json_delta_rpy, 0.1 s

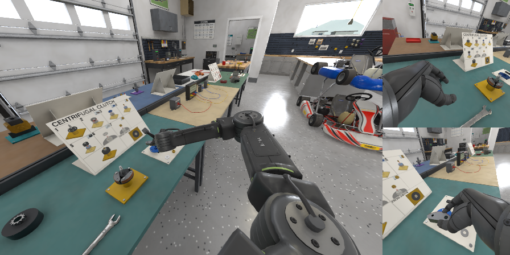R 620 -244 134, 61 37 -70, 52 -86 0, 8, tips 12 23 104, 13 50 106, 6 37 57, -8 33 51, -17 32 46. L 432 232 203, 20 -72 -67, -97 -26 -1, 18, tips 13 -18 105, 12 -61 106, 5 -37 62, -8 -33 55, -18 -33 50. Base. Camera 120 -59 544, 63 -55 -54, -66 -75 0

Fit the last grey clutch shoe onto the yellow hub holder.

{"right": {"position": {"x": -3.0, "y": 21.3, "z": -2.4}, "rotation": {"roll": -0.1, "pitch": -0.1, "yaw": 2.7}, "grip": 0.00}}
